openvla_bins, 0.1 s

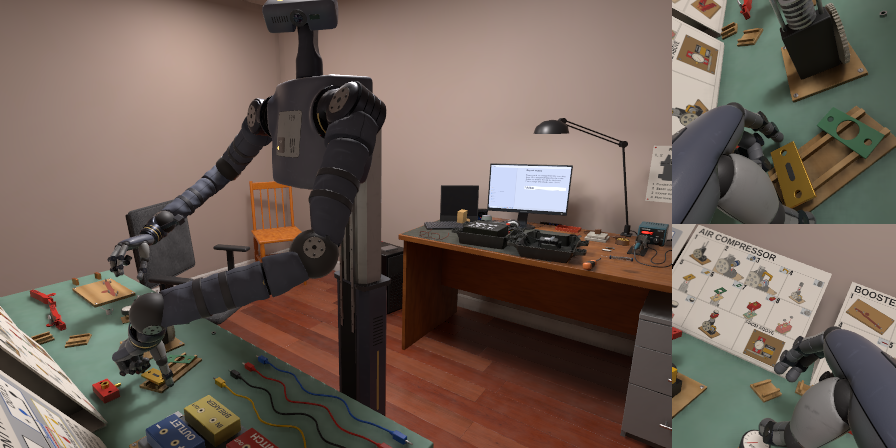R -586 140 1183, 7 92 -38, -53 -29 -80, 46, tips 15 16 124, 24 77 126, 7 77 126, -10 40 66, -21 39 60. L -386 320 887, 13 91 40, 85 10 -51, 53, tips 15 -1 124, 15 -93 125, 6 -44 74, -10 -40 67, -21 -39 59. Base. Camera 1383, -2 -97 -23

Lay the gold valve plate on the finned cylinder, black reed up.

128 128 128 128 128 128 123 128 128 128 128 128 128 128 128 128 128 128 128 128 128 128 128 128 128 128 128 128 136 128 126 128 128 130 128 128 128 128 128 128 128 128 128 128 128 128 128
